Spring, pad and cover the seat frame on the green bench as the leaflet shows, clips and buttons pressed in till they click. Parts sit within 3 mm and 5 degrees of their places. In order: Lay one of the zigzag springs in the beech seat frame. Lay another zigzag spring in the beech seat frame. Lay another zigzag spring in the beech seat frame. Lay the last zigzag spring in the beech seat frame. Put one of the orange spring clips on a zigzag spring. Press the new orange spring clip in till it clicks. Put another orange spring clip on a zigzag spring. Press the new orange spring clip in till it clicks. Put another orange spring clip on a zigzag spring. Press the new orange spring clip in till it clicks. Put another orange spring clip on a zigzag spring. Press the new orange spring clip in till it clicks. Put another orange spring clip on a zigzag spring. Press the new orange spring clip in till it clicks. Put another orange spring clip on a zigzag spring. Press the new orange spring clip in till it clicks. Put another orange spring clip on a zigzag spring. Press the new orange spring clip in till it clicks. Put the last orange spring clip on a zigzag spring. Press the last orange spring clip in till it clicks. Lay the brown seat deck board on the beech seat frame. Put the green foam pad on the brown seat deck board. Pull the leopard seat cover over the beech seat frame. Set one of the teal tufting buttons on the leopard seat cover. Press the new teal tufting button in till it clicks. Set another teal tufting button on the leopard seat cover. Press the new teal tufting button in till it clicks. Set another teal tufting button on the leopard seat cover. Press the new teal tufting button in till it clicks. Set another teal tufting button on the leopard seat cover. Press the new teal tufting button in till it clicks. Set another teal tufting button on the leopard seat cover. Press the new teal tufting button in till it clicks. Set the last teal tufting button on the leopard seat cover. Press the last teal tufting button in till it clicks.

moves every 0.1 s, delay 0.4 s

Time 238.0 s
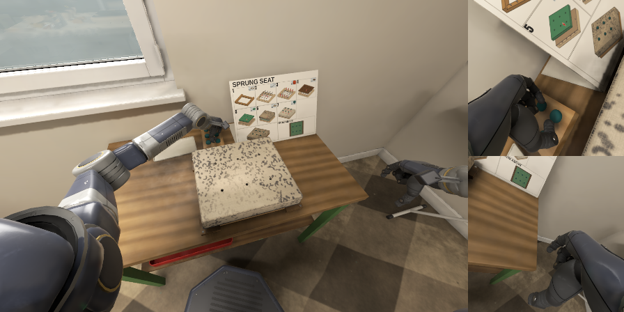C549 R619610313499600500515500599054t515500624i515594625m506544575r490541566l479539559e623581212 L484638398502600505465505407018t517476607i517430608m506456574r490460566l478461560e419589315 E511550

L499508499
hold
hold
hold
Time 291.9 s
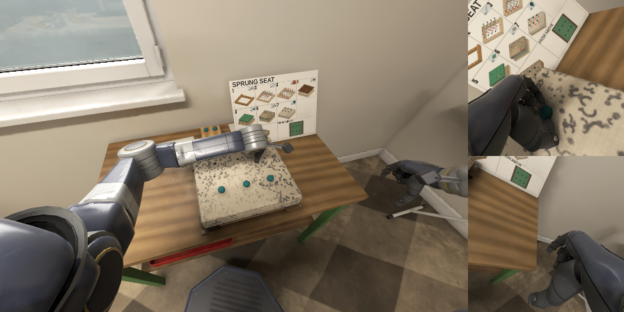C549 R619610313499600500515500599054t515500624i515594625m506544575r490541566l479539559e623581212 L529632364501600505469505405019t517476607i517429608m506456574r490460566l479461560e441588323 E511550

hold
Lt500496500i501506500
hold
Li501506500m500500501
Lt500498500i500506500
Lt500498500i500501499
Lt500498500
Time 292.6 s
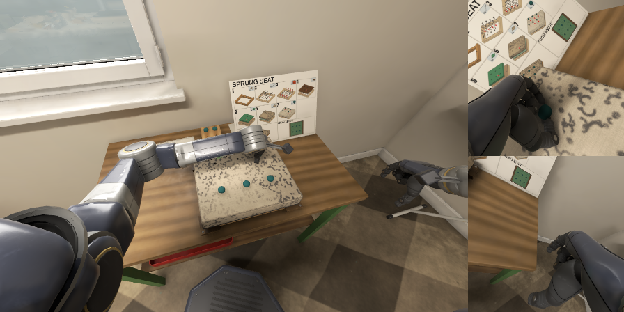C549 R619610313499600500515500599054t515500624i515594625m506544575r490541566l479539559e623581212 L529632364501600505469505405015t517474607i517432608m506456574r490460566l479461560e441588323 E511550

Lt500501499i501504498
Lt500499499i501507498m500500498r500500499l500500498
Lt500496498i501509497m500500497r500500497
Lm500500497l500500497
L498498498m500500497r500500497
Lm500500497r500500497l501499497
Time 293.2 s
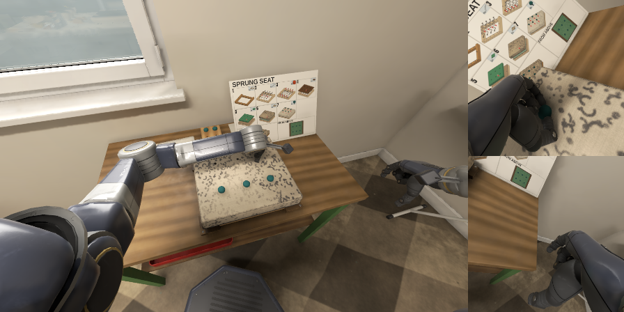C549 R619610313499600500515500599054t515500624i515594625m506544575r490541566l479539559e623581212 L529632364501600505469505405011t517471607i518435608m506456574r490460566l479461560e441588323 E511550

L499497499m500500497
L499496499m500500497r500500497l500499498e500495502
Lm500500497l500500498
Lm501500497r499499497l500500498
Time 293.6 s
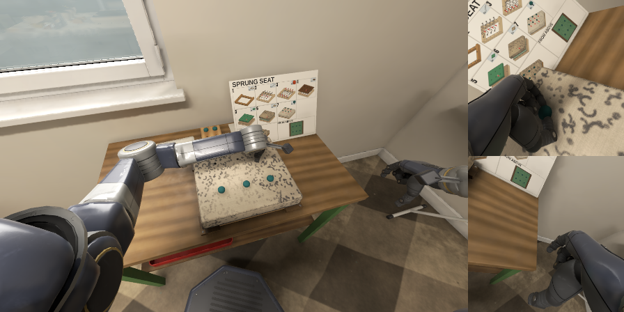C549 R619610313499600500515500599054t515500624i515594625m506544575r490541566l479539559e623581212 L529632364501600505469505405010t517471607i517436609m506456571r491460563l479461557e441588323 E511550

hold
Lm500499497l500499498
hold
Lt500498499i501504498m500500499l500500499
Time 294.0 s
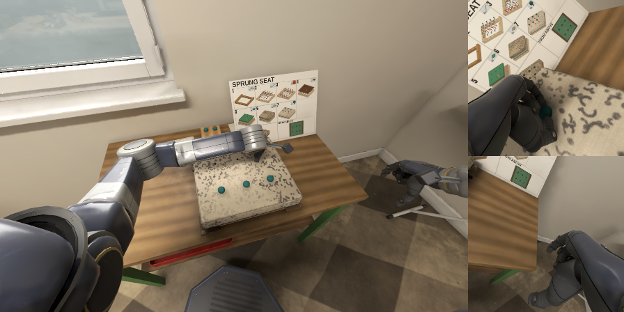C549 R619610313499600500515500599054t515500624i515594625m506544575r490541566l479539559e623581212 L528632364501600504469505405010t517471607i517436609m506456567r491460559l479460554e441587323 E511550

L499499499t500500499i500501500m500501502l500501501
L499500499t500502500i500498500
L499501499t500503500i500497500
L499502499t499504500i499496499
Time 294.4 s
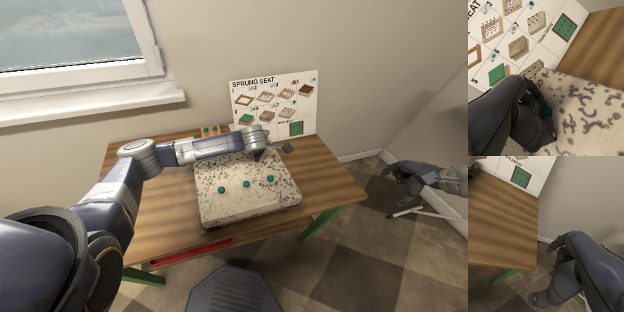C549 R619610312499600500515500599054t515500624i515594625m506544575r490541566l479539559e623581212 L529631364501600505469505405011t517471607i517436609m506455563r490459557l478459552e441587323 E511550

Lt499504500i499494499m500500502r500500502l501500502
L498498499t500502500i500496499m500500505r501502503l501501504
L498493499m500500506r500501506l500501503
L496486502m500500506r500500504
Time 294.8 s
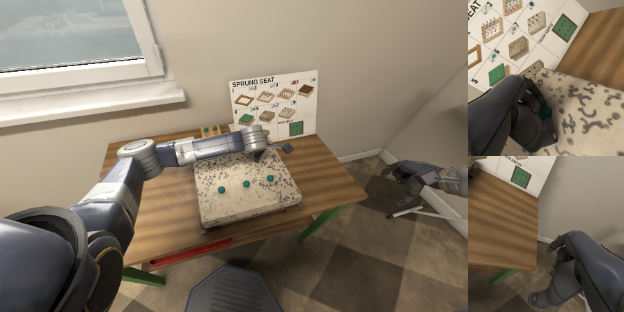C549 R619610313499600500515500599054t515500624i515594625m506544575r490541566l479539559e623581212 L529632364501600505469505405014t517474607i517434609m506456565r490459557l478460552e441587323 E511550

L491479506i500501500r500500502l500500502
L482481514500498500500m500500502r500500502l501501502
L471489524500496500500m500500501r500500502l501500502e483493499
L464496530500495500500m500500501l501500502e480493498
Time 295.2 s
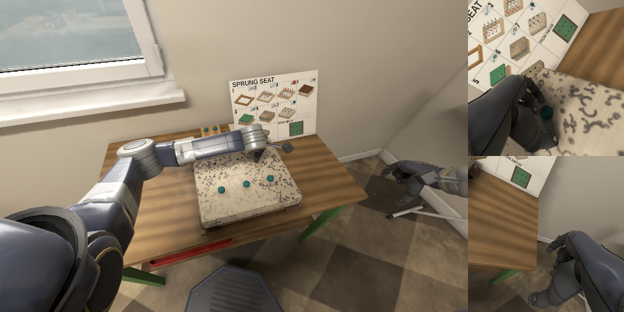C549 R619610313499600500515500599054t515500624i515594625m506544575r490541566l479539559e623581212 L528630364501600505469505405019t517477607i517429608m506457571r490461562l478461556e441587323 E511550

L461499532500494500500r500499502
L462499532500493500500
L462499532500493500500
L462500532500494500500e487497496
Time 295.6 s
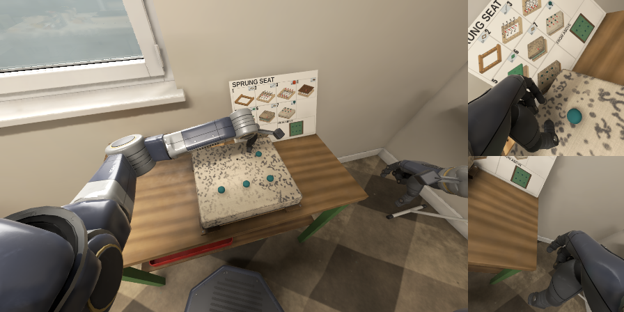C549 R619610313499600500515500599054t515500624i515594625m506544575r490541566l479539559e623581212 L519623373501600505473505404018t517477607i517430608m506457574r490460565l479461558e436584324 E511550

L461500531500494500500e489496497
L464500530501494500500e492496498
L468503527501494500500e495497499
L471506524500495500500
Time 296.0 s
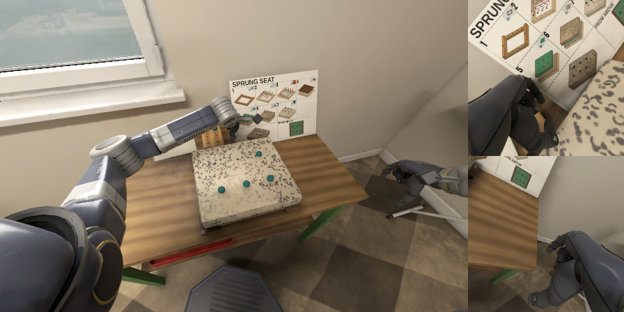C549 R619610313499600500515500599054t515500624i515594625m506544575r490541566l479539559e623581212 L502623388500600504483504402018t517476607i517430608m506457574r490460566l479461559e429583322 E511550

L475508520500496500500
L479510517501496500500
L481511515501497500500
L482512514501497500500
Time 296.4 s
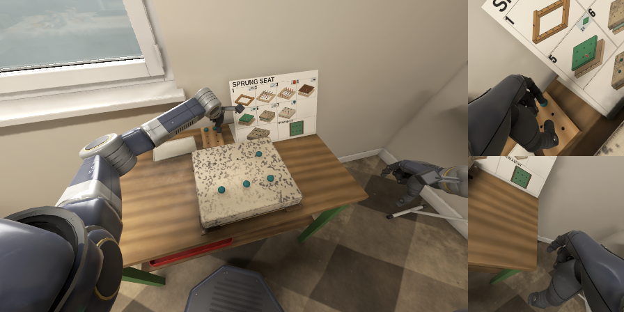C549 R619610313499600500515500599054t515500624i515594625m506544575r490541566l479539559e623581212 L488625401500600504492504400018t517476607i517430608m506457574r490460566l479461559e425581321 E511550

L482513514500497500500
L482513514500497500500
L483512514501497500500
L485510512501497500500
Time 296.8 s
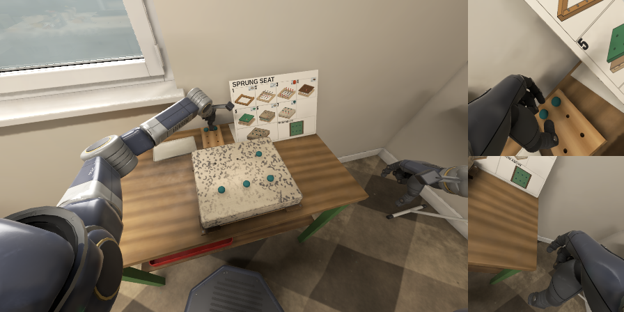C549 R619610313499600500515500599054t515500624i515594625m506544575r490541566l479539559e623581212 L478629409500600505497505400018t517476607i517430608m506457574r490460566l479461559e425582321 E511550

L488508509500498500500e506497503
L491505506
L496501502501499500500
hold
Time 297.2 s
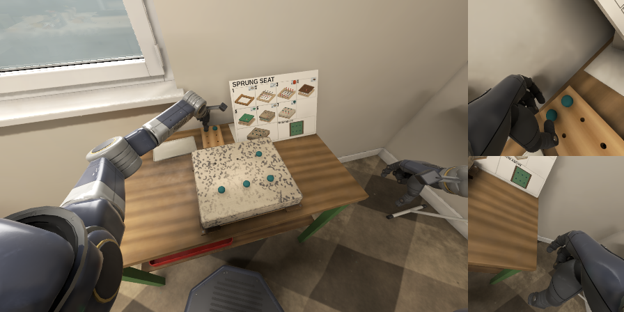C549 R619610313499600500515500599054t515500624i515594625m506544575r490541566l479539559e623581212 L471635416500600505502505400018t517476607i517430608m506457574r490460566l479461559e427583321 E511550

hold
hold
L499507499
L499513499
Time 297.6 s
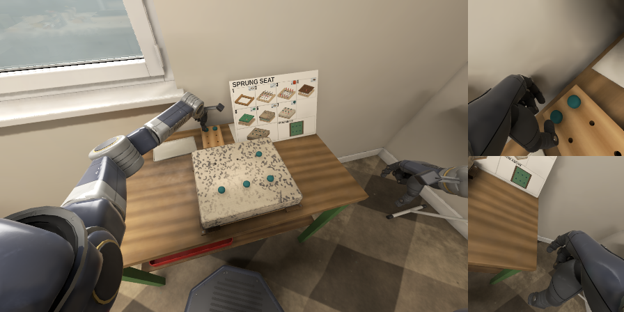C549 R619610313499600500515500599054t515500624i515594625m506544575r490541566l479539559e623581212 L469637418500600505504505400018t517476607i517430608m506457574r490460566l479461559e429583322 E511550

L499515499
L500514499
L499511499
L499507499500500500500
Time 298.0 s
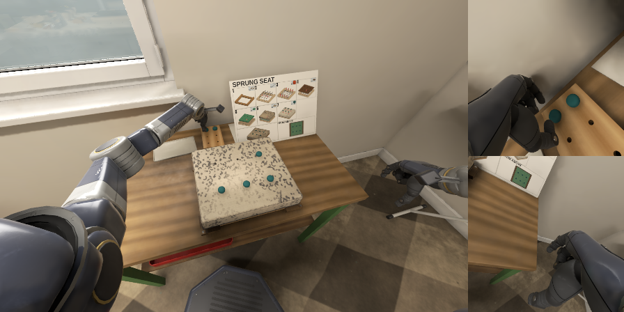C549 R619610313499600500515500599054t515500624i515594625m506544575r490541566l479539559e623581212 L468640419500600505504505400018t517476607i517430608m506457574r490460566l479461559e429584321 E511550

L499504499
hold
hold
hold
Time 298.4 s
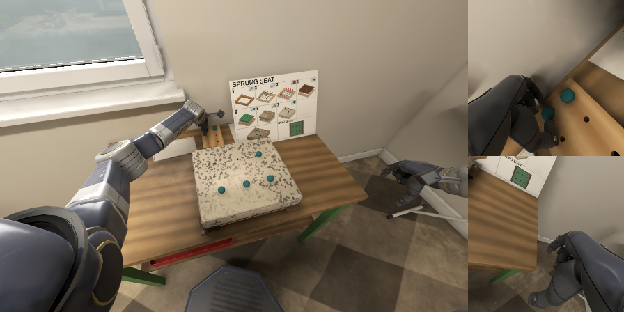C549 R619610313499600500515500599054t515500624i515594625m506544575r490541566l479539559e623581212 L468645419500600505504505400018t517476607i517430608m506457574r490460566l479461559e430586321 E511550

Lt501495500i501505500
L500500499
Li500505500
Li500505500
Lt500503499i500501499
Lt499500498i500502498m500500499r500500499
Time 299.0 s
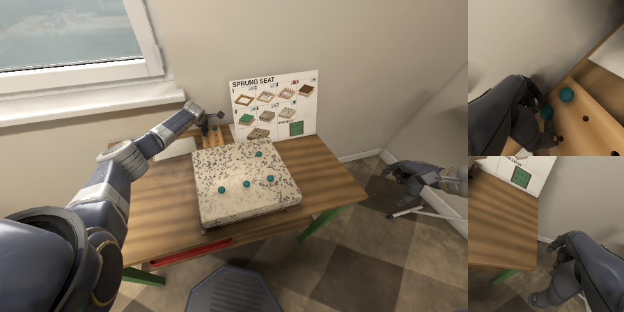C549 R619610313499600500515500599054t515500624i515594625m506544575r490541566l479539559e623581212 L468646419500600505504505400017t517475607i517431608m506457574r490460566l479461559e431587321 E511550

Lt500496498i501504498m500500497r500500497l500500498
Li501505498l501500497
L499496499m500500497r500500497
L499493499t500495499i501507498m500500497r500500497l501499497
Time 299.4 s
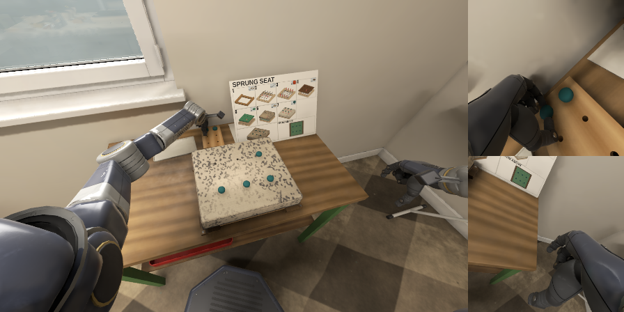C549 R619610313499600500515500599054t515500624i515594625m506544575r490541566l479539559e623581212 L468646419500600505504505400012t518473607i518436608m506457574r490460566l479461559e431587321 E511550

L499491499t500495498m500500497r500500497
L499490498t500495498i501508497m500500497r500500497l500500498
L500490499m500500497r500500497l500500498
L500490499
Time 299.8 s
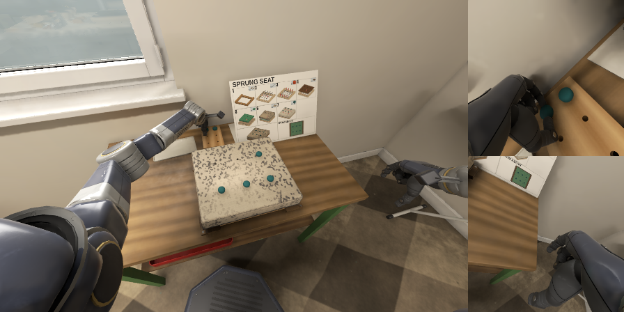C549 R619610313499600500515500599054t515500624i515594625m506544575r490541566l479539559e623581212 L468646419500600505504505400010t518472606i518437607m506457571r490460563l479461557e431587321 E511550

L500488499m500500497r499499497l500499498
L499486499
L502484495e495492502
L505482490500501500500m500499498r500499499l500499499
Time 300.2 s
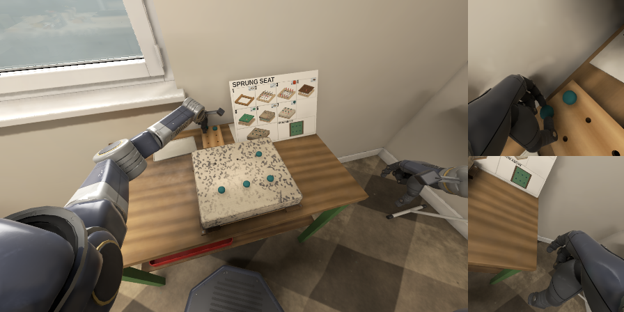C549 R619610313499600500515500599054t515500624i515594625m506544575r490541566l479539559e623581212 L468642419500600505504505400010t518471607i518437608m506456567r491460559l479461554e430585321 E511550

L512480480500502500500
L519480470500502500500
L523481463500503500500m500499500r500498499l500499500
L526483459499503500500e490499495
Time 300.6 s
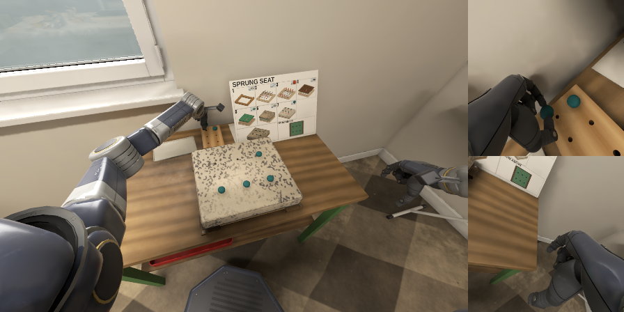C549 R619610313499600500515500599054t515500624i515594625m506544575r490541566l479539559e623581212 L469636418500600505504505400010t518471607i518437608m506456564r490459557l479460552e428583321 E511550

L528487457499503500500e493500496
L528491456499503500500e496502497
L528496455499503500500e500505498
L529498455499504500500e503506499
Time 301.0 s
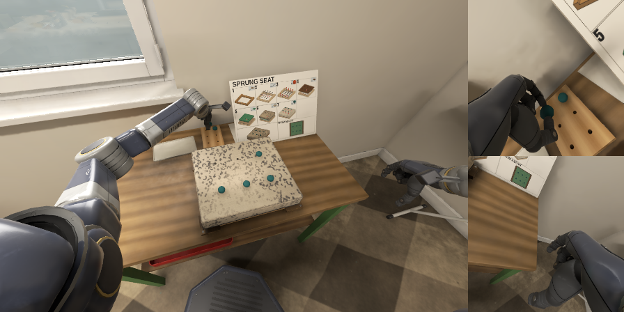C549 R619610313499600500515500599054t515500624i515594625m506544575r490541566l479539559e623581212 L476627406500600506500506400011t518471607i518437608m506455563r490458556l478458551e422582319 E511550

L529500455499504500500e506506501
L529500456500503500500e509506502
L527501458500503500500e511505503
L525502462499503500500e512505504
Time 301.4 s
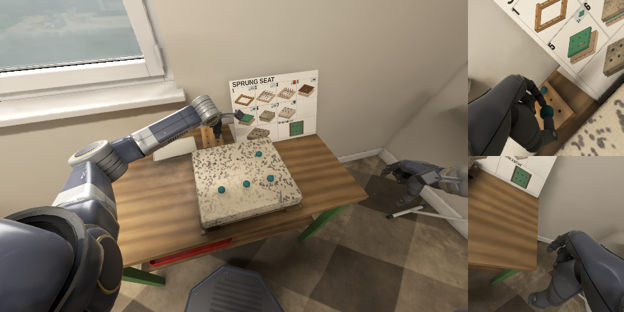C549 R619610313499600500515500599054t515500624i515594625m506544575r490541566l479539559e623581212 L487623389500600505496505400011t518471607i518437608m506455563r490457556l478458551e419584317 E511550

L517504472
L510504484
L504503493
hold
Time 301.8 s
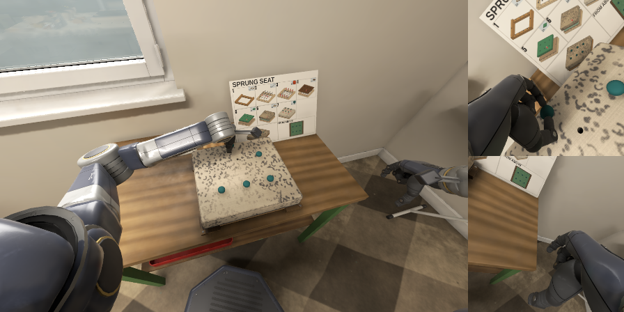C549 R619610313499600500515500599054t515500624i515594625m506544575r490541566l479539559e623581212 L501623367500600506490506401011t518471607i518437608m506455563r490457556l478458551e423586318 E511550

hold
L499499499
hold
hold
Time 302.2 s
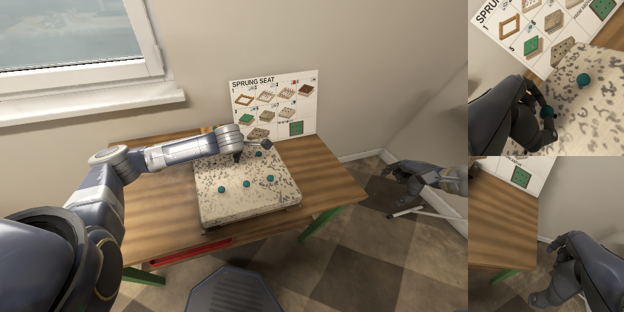C549 R619610313499600500515500599054t515500624i515594625m506544575r490541566l479539559e623581212 L507625359500600505489505401011t518471607i518437608m506455563r490457556l478458551e426588319 E511550

L498501500
L498503500
L498506499
L499507499
L499507499
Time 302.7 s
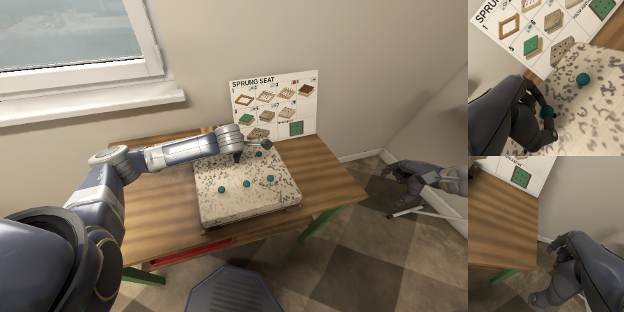C549 R619610313499600500515500599054t515500624i515594625m506544575r490541566l479539559e623581212 L507625359500600504489504401011t518471607i518437608m506455563r490457556l478458551e426588319 E511550

L499506499
L499506500
L500505500
L499503499
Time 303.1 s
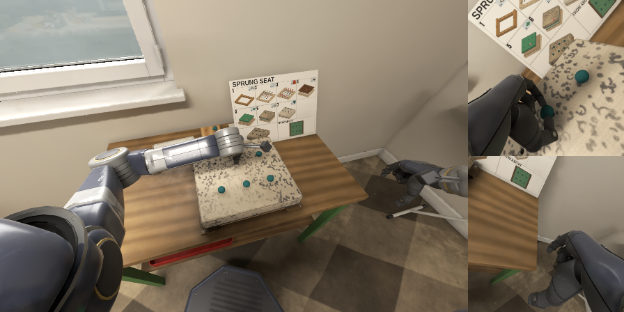C549 R619610313499600500515500599054t515500624i515594625m506544575r490541566l479539559e623581212 L506628359500600504489504401011t518471607i518437608m506455563r490457556l478458551e426589318 E511550

hold
hold
L500500499
Lt499495497
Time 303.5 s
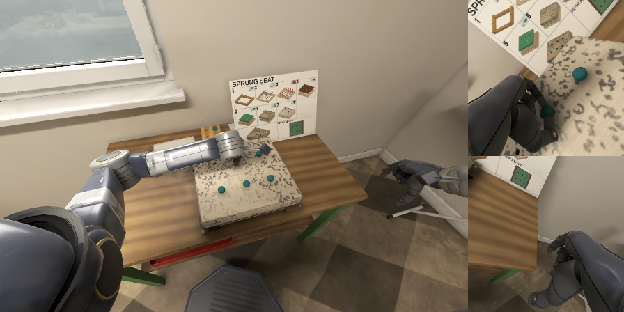C549 R619610313499600500515500599054t515500624i515594625m506544575r490541566l479539559e623581212 L506630359500600504489504401011t518471607i518437608m506455563r490457556l478458551e426591317 E511550

hold
hold
L499500499t500497499i501504498
Lt501500500i500501500
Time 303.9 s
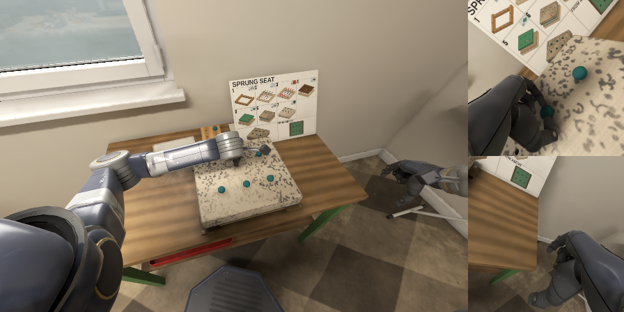C549 R619610313499600500515500599054t515500624i515594625m506544575r490541566l479539559e623581212 L506631359500600504489504401011t518471607i518437608m506455563r490457556l478458551e426591317 E511550

Lt500502500i500499500
Lt500503500i500497500
L499499499t500505500i500496500
L499497499t499504500i499494500m500501503r500501502l500501501
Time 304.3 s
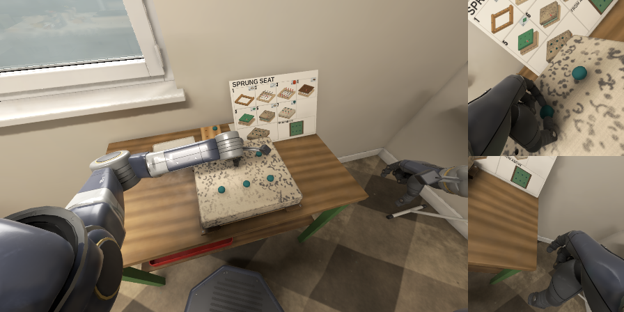C549 R619610313499600500515500599054t515500624i515594625m506544575r490541566l479539559e623581212 L506631359500600504489504401011t517471607i518436608m506455563r490457556l478458551e426591317 E511550

L499494499i499496500m500501506r500504504l501502505
L499493500501501499500i500498499m500500506r500501505l500501503e499494502
L500491502i500500499m500500506r500501503l501501505
L500491506500500500500t500499500m500501505r500499504l501501504
